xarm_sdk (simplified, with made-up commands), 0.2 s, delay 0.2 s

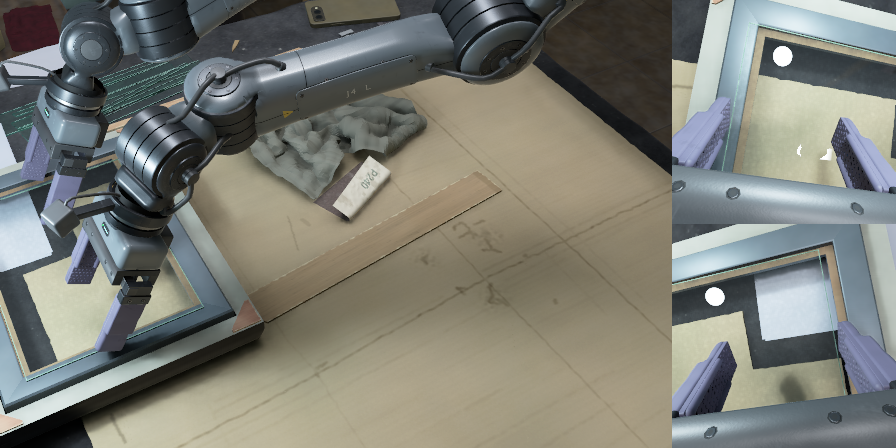R 718 -98 69, 50 8 -86, 1 -100 -9, 94. L 715 108 69, 50 -1 -87, 2 -100 2, 94. Base. Camera 759 754 795, -33 -62 -71, -88 47 0
right.set_servo_cartesian([717.8, -98.2, 68.9, -174.1, -30.0, -2.2])
right.set_gripper_position(850)
left.set_servo_cartesian([715.2, 107.7, 68.8, 178.7, -30.1, 1.8])
left.set_gripper_position(850)
base.move(0.0, 0.0, 0.0)

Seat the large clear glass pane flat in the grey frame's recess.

right.set_servo_cartesian([717.4, -113.2, 72.0, -173.9, -30.0, -2.4])
left.set_servo_cartesian([715.2, 107.9, 67.5, 178.1, -30.0, 2.0])
base.move(-0.1, 0.1, 0.0)
